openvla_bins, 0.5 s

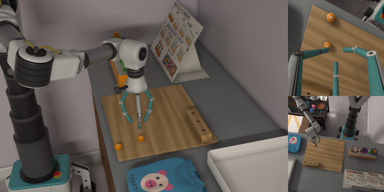R -21 97 1471, 4 85 52, -13 -51 85, 47, tips 0 -30 199, 26 15 199, -26 15 199. Base. Camera 1709, -5 -86 -52

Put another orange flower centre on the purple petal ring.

131 147 122 128 128 128 68 128 128 128 128 128 128 128 128 128 128 128 128
